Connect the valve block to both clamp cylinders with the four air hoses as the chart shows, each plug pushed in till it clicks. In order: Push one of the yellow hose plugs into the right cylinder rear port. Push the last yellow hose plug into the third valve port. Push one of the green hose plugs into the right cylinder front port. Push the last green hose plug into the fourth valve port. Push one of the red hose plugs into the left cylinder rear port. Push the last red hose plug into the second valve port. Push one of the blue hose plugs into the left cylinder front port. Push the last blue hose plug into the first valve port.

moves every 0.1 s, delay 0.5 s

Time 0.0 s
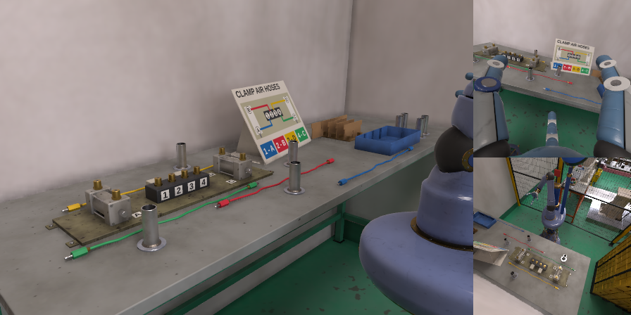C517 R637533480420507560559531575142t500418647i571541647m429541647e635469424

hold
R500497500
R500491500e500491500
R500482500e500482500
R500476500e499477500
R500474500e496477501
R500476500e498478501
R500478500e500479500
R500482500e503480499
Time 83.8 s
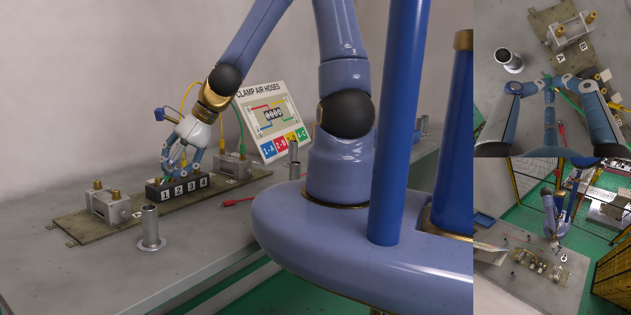C517 R459570465447585506516503599007t500490644i512502643m488502643e542453463

R499497518516510478500m519498489
R499498521513510477500
R499498523511510476500
R501498531508508479500
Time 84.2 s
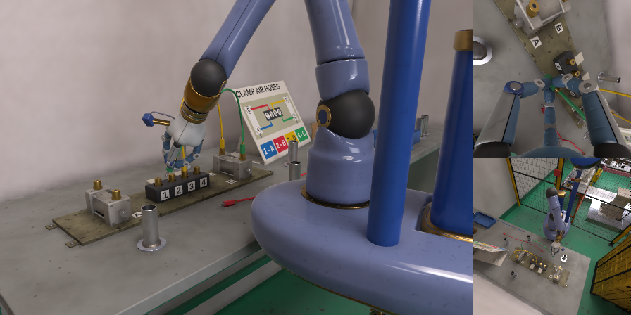C517 R460567473463583542528467590007t500490644i512502643m488502643e534453457

R503498543505505486500
R506500553503502494500t500505496i488497494m512498494e504508519
R509503558502501498500
R509510554m513498494
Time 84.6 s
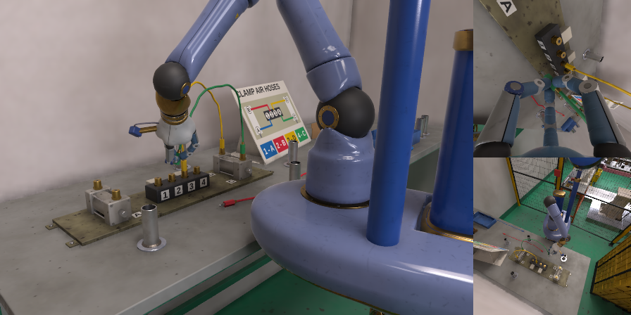C517 R461565481495577563525440576007t500490644i511502643m488502643e518461466

R508516544t500502499i487497493m513497493
R506518531t500504499i486496493m514496493
R504517518
R502513509
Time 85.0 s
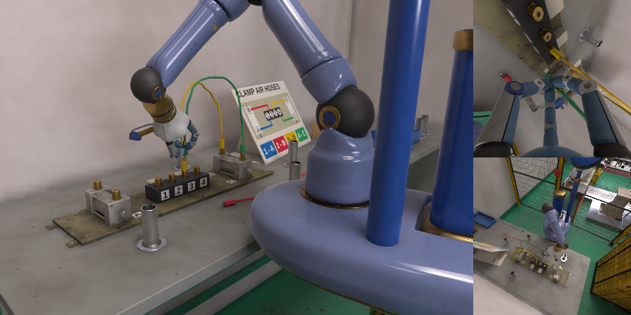C517 R463564498517571568517430569006t500490643i512503643m488502643e512467473

R501507504t500504499m515496493
R500504502i485495492
Rt500504498m515495492
Rt500505498i484495492m516495492
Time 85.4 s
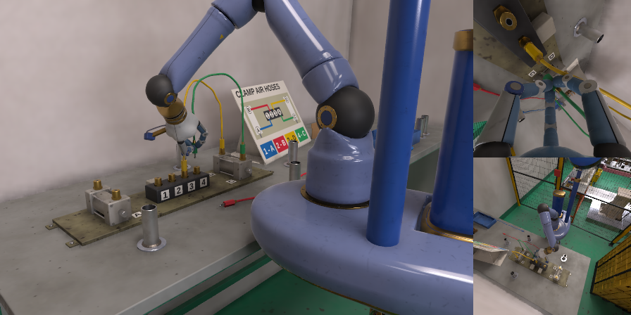C517 R467570517518570569517429568005t500493641i512503643m488502643e515470480

hold
Rm516495491
Rt500505497i483494491
Rm517494490
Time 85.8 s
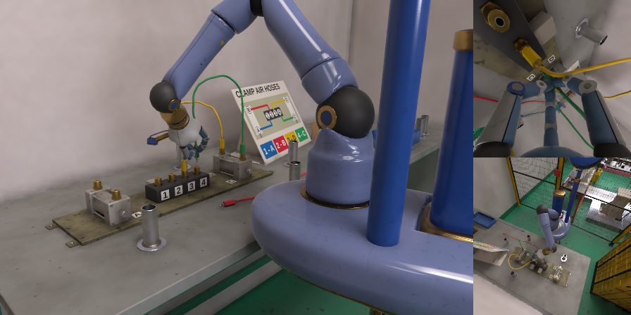C517 R467573520517570569517429568004t500494642i512503644m489503644e514472482

hold
hold
hold
R500503501500501501500
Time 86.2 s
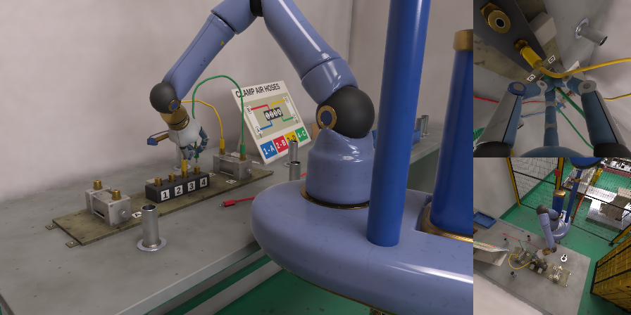C517 R467573520517570569517429568003t500494642i512503644m489503645e514472482

R500505502501502502500
R500506501
R500506501
R501507500t500505498
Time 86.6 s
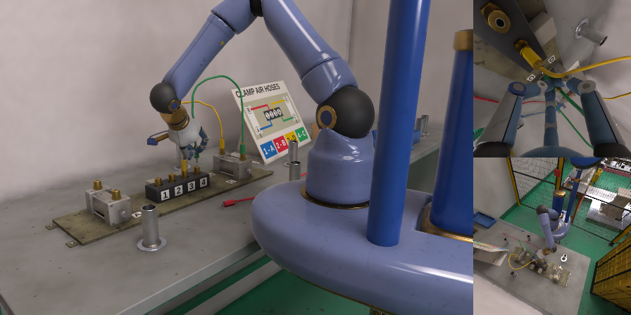C517 R467573520517570569517429568003t500495642i512503645m489503645e514472482

R501508500
R500506500
hold
Rt500505497
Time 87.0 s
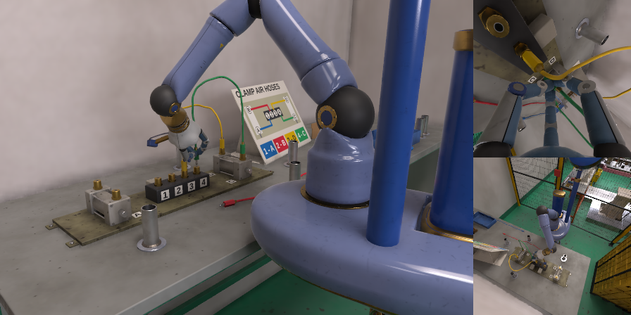C517 R467575520517570569519429567003t500495642i512503645m489503645e513473482

hold
hold
hold
R501501500
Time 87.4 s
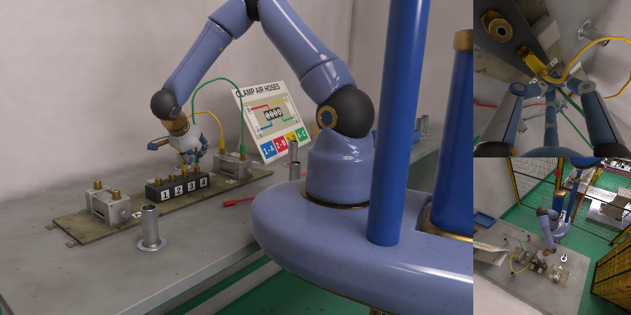C517 R467578520517570569519429567003t500495642i512503645m489503645e512474483

R501505500t500506497i481492489m519493489
R501508500
R500510500
R500511500t500506497m520491488
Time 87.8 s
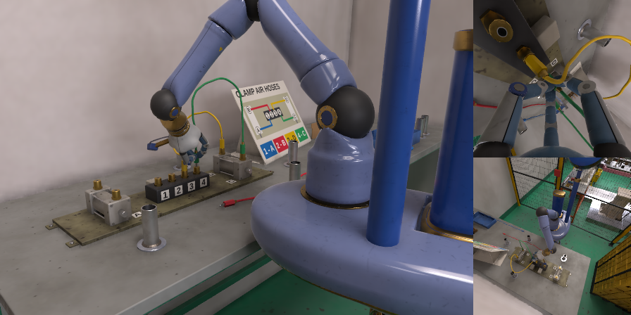C517 R467578520517570569520429567003t500495642i512503645m489503645e512474483

R501509500i480491488
R501506501i481490488m519491488
R501501501t500497500i488494492m513494492e502502504
R501497502t500485504i501501498m500502498
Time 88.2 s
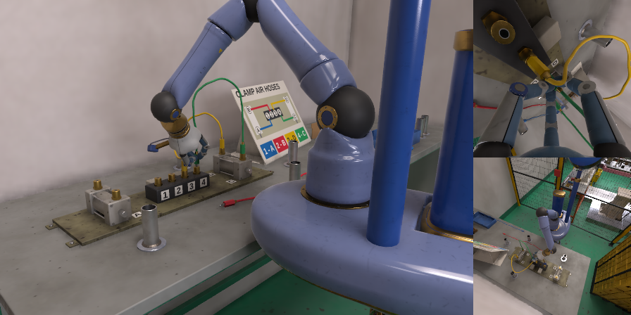C517 R467579520517570570520428567002t500496642i512504645m489504645e511475483

R501490504499499499500t500478505i510507501m490508501
R501485505499498498500t500480505i511510502m488511502
R501489504i511510503m488511502
R500496502i505504501m494505501
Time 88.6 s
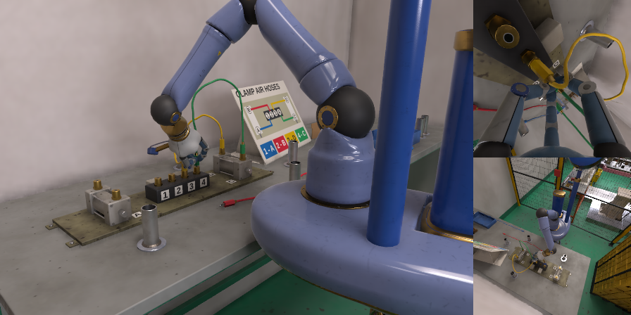C517 R467580520517570570520428567002t500498641i511505645m489505646e510476484

Rm499501500
Rt500504500i497498500m503498500
Rt500506500i496497500m504497500
Ri496497500m504497500
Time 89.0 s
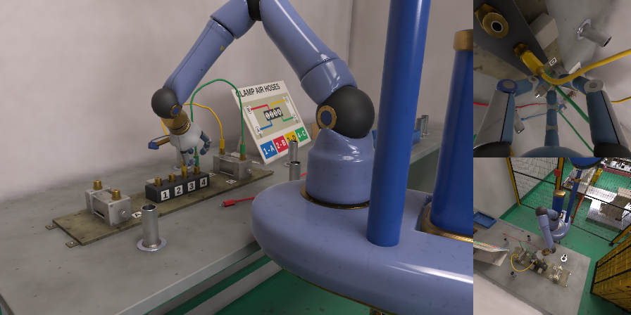C517 R468576521517570569517429568030t500477646i520511646m480511646e513474484

Rt500506500i496497500m504497500
Rt500506500i496497500m504497500
Rt500506500i495498500m504497500
Rt500500499i495498500m505498500
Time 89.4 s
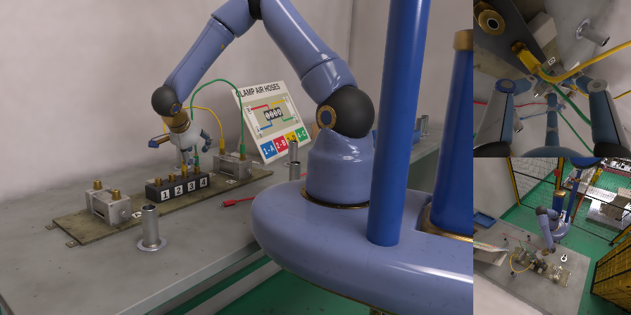C517 R468576522517570569517429568034t500476647i522513647m478513647e513474483

Ri495498500m505498500
Ri495497500m505498500
Ri495497500m505497500
Ri495497500m505497500
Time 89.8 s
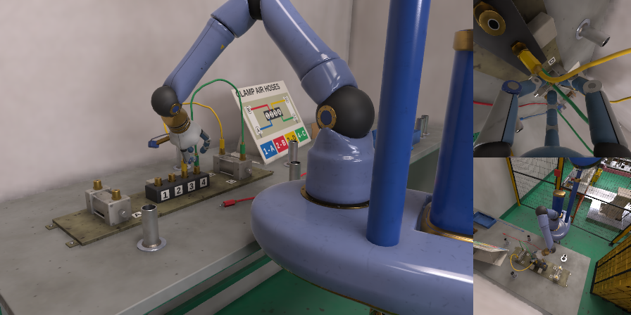C517 R467576521517570569517429568022t500483647i517510647m483510647e513474483

Ri495497500m505497500
R500501500i499499499m505497499
R500504500t500506498i491495495m508495495
R500507499t500512495i483490489m516491489
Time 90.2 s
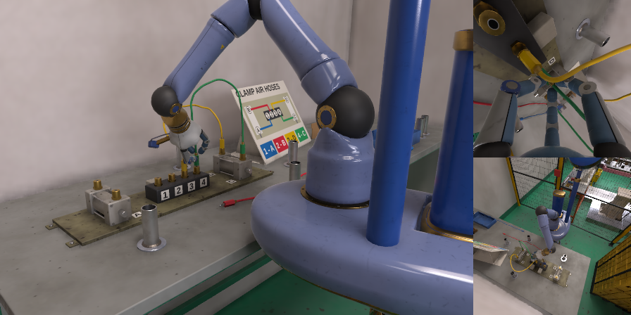C517 R467576522517570569517429568015t500482646i512507647m488507647e513474483

R500509498t500516492i477487484m521487484
R500511498m521487485
R500513499t500512494i478486485
R500514500
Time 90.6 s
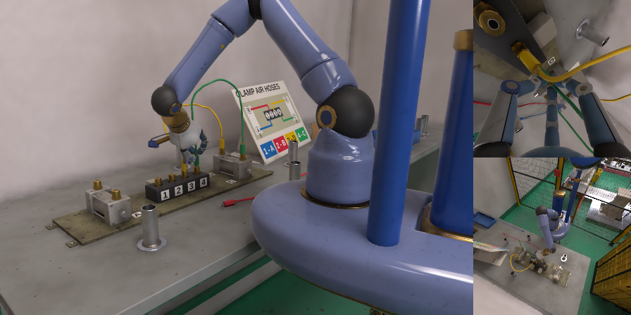C517 R467576521517570569517429568011t500482646i510506648m491506648e513474483

R500511500
R500510500i478485485
hold
hold
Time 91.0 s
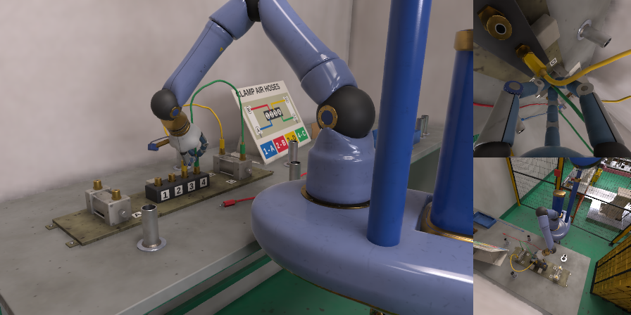C517 R467578521517570570517428568006t500489643i509507647m491507647e512475484

hold
hold
hold
R501504503
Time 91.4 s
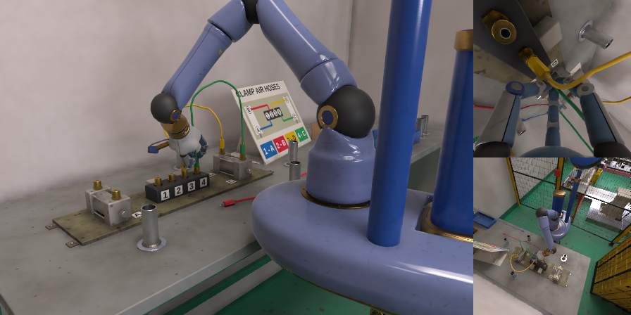C517 R467579520517569570517428567006t500492642i510509647m491509647e511476484

R501500504t500505497
R501498504t500500499i486489490m513489490
R501495501t500491502i501499497m498499497
R502488492t500485504i512507500m488507500
R504479480499501500500t500496502i497500498m502500499
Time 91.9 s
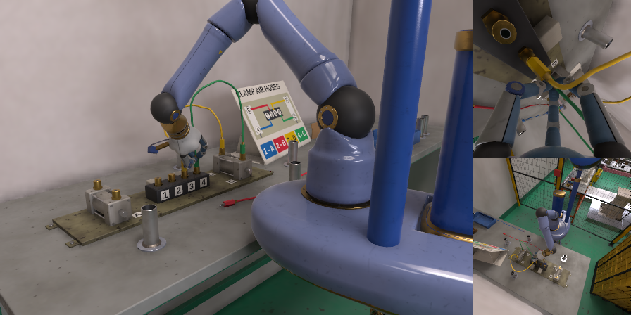C517 R467579520517569570517428567006t500492642i510509647m491509647e511476484

R509470471494503504500t500507498i486493495m512494496
R513465468488505509500t500517494i476487489m523487490
R515462471484507512500t500501501i501501501m498501501e548465473
R514461476481509513500t500498503i503504503m497503503
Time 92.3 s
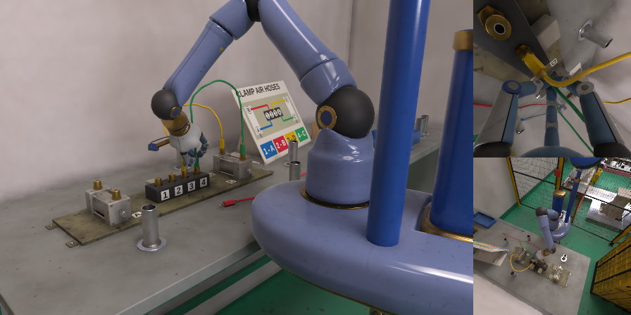C517 R467577521517570569517429568009t500485644i511505646m490505645e512475484

R511460483479509513500t500499503
R508460487479509514500t500502501
R505464492482508513500t500501500i499499500m501500500
R503469495484507511500t500506497i491494495m509495495
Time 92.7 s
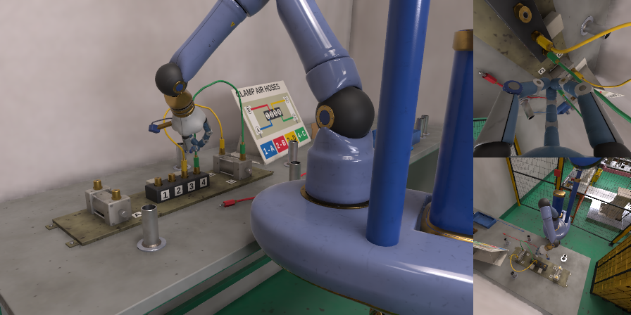C517 R471564508513579560526439575000t500489643i505501644m494501644e522464475

R502473497485506510500t500502500i501500500m500501500e515496482
R502475499486505510500t500504498i495497497m505497497e523500506
R504476500487505509500t500507497i490495494m511495494e531504524
R504475500487505509500t500500501i502502501m498501501e535507530
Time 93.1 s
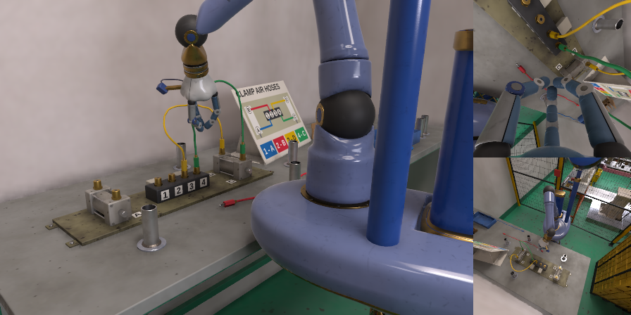C517 R476548500502594535545468583006t500488646i509505646m491505647e541452459

R505472500485506511500e540512535
R508466501482508513500e547519542
R512463503480508514500i501501501e550526544
R515463503479508514500e549532542
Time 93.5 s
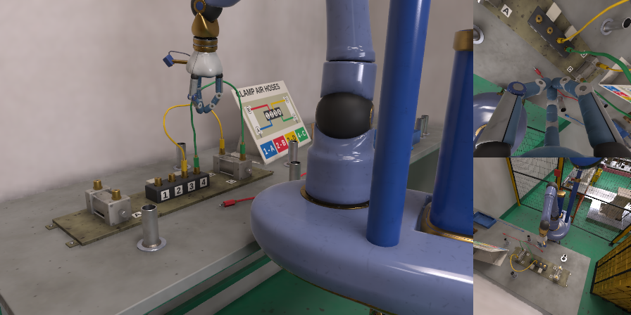C517 R476537499490598516555492583000t500491645i507503645m493504645e549449451

R521467503479508514500e550538537
R529473503479509514500e553545532
R537490504479508514500e558556529
R539512504480508514500e559569527
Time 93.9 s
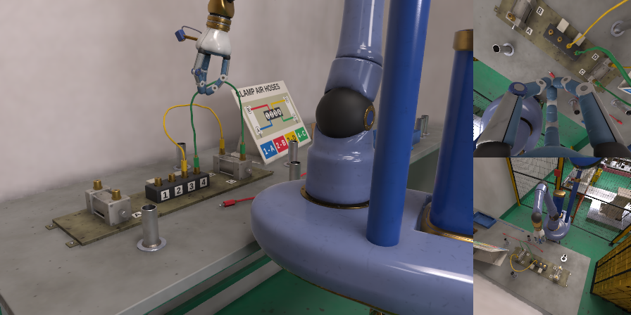C517 R479525498474596496562520576004t500490646i509505646m491505646e566454465

R534532504481507513500e554582525
R527544503484506511500e543588520
R518553501489504507500e529586516
R512557500e518565507
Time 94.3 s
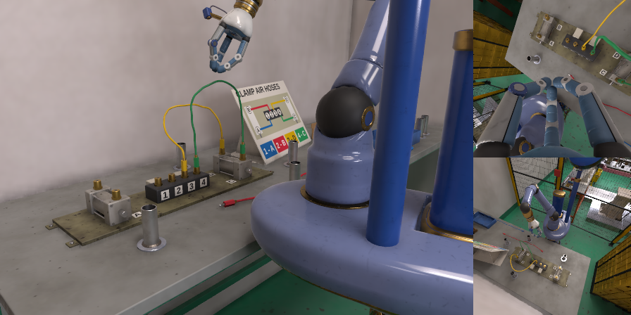C517 R488512498453584474563553557004t500490647i509505647m491505646e588470480

R507560500e511541499
R505561499t500499500i501500500m499501500e508531496
R502560499t500493500i506503500m494504500
R500559499i505503500m495503500
